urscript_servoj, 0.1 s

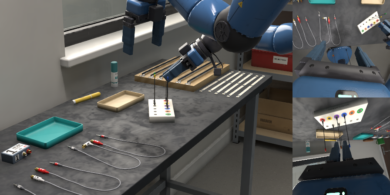R joints 30 4 83 45 -58 -66, 566 -337 125, 72 28 -64, -37 93 0, 14. L joints -31 29 90 1 -109 -171, 541 -70 288, 14 -11 -98, -39 -92 5, 94. Torso joints 820. Camera 62 1073 582, 36 -87 -33, -93 -38 0
servoj([0.5171, 0.0635, 1.4444, 0.7829, -1.0209, -1.1444]) # right
rq_move(218) # right
servoj([-0.5457, 0.5074, 1.5758, 0.0249, -1.9056, -2.9812]) # left
rq_move(0) # left
set_torso([0.820])

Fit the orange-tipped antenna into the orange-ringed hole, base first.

rq_move(255) # right
